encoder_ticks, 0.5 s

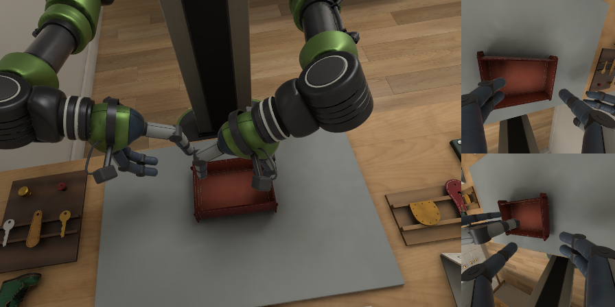R joints 7 -2 103 69 -99 98, 454 -99 137, 1 47 -88, -3 -88 -47, 66, tips 0 -42 146, 12 41 146, -12 42 147. L joints -10 5 93 61 -86 101, 489 -3 112, -1 -38 -92, -3 -92 38, 85, tips 0 42 146, 12 -58 145, -12 -61 145. Torso joints 727. Base. Camera 721 12 580, -50 -1 -87, 13 99 -8
2129,2027,3219,2835,921,3164,66,0,-42,146,12,41,146,-12,42,147,1932,2108,3108,2747,1066,3198,85,0,42,146,12,-58,145,-12,-61,145,727,0,0,2048

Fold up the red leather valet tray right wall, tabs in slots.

2160,2013,3276,2825,874,3191,67,0,-42,146,12,41,146,-12,42,147,2015,2028,3260,2803,970,3230,66,0,42,146,12,-41,147,-12,-42,146,728,0,0,2048
